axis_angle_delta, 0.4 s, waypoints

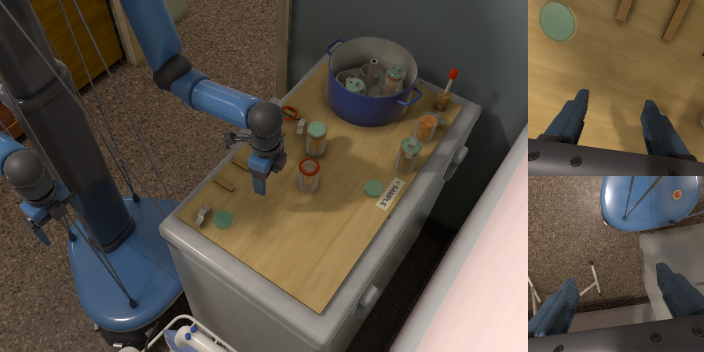R 174 -216 953, 0 0 -100, 0 100 0, 94. L 497 168 966, 0 1 -100, -17 99 0, 64. Base. Camera 922 -406 2000, -35 46 -82, 81 59 -1

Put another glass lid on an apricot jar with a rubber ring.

right position: 0.0 0.0 0.0
left position: -5.9 -11.4 -5.9; rotation: -0.96 0.29 0.03 0.3
base: 0.0 0.0 0.0
